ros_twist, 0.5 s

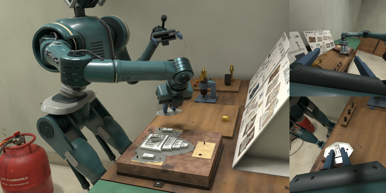R 457 -163 88, -37 50 -78, 81 59 0, 21. L 338 230 278, 49 -87 -7, -87 -48 -12, 110. Base. Camera 757 -1074 448, -38 87 -31, 93 37 -7

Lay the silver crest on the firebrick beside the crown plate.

right_twist: {linear: {x: 0.030, y: -0.051, z: 0.004}, angular: {x: 0.00, y: 0.00, z: -0.71}}
right_gripper: {position: 0.000}
left_twist: {linear: {x: 0.000, y: 0.000, z: 0.000}, angular: {x: 0.00, y: 0.00, z: 0.00}}
left_gripper: {position: 0.110}
cmd_vel: {linear: {x: 0.000, y: 0.000}, angular: {z: 0.000}}
